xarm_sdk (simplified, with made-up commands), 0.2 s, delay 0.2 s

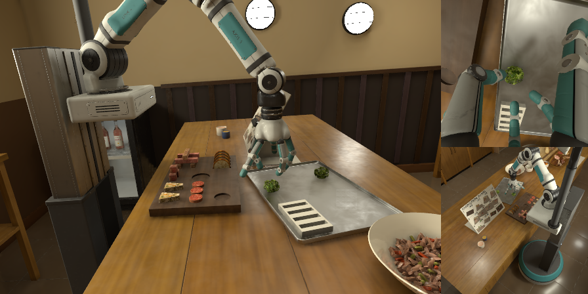R 572 -187 84, -1 0 -100, 84 -55 -1, 57, tips 0 -36 146, 110 -35 132, 21 29 147, -21 29 147, -113 -36 129. Base. Camera 425 -957 402, 0 95 -30, 100 -2 -7
arm.set_servo_cartesian([571.6, -186.9, 84.2, -179.6, 0.3, 56.6])
arm.set_gripper_position(304)
arm.move_thumb(0.0, -36.3, 146.4)
arm.move_index(109.8, -35.5, 132.1)
arm.move_middle(21.1, 29.4, 146.7)
arm.move_ring(-21.4, 29.4, 146.5)
arm.move_little(-112.6, -36.5, 129.2)
base.move(0.0, 0.0, 0.0)

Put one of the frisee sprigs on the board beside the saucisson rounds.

arm.set_servo_cartesian([566.1, -184.0, 42.6, -180.2, -0.3, 56.1])
arm.move_thumb(0.0, -36.4, 146.4)
arm.move_index(112.7, -36.5, 129.2)
arm.move_middle(20.7, 28.7, 146.6)
arm.move_ring(-21.5, 29.5, 146.5)
arm.move_little(-112.7, -36.4, 129.1)
base.move(-0.1, 0.2, 0.0)
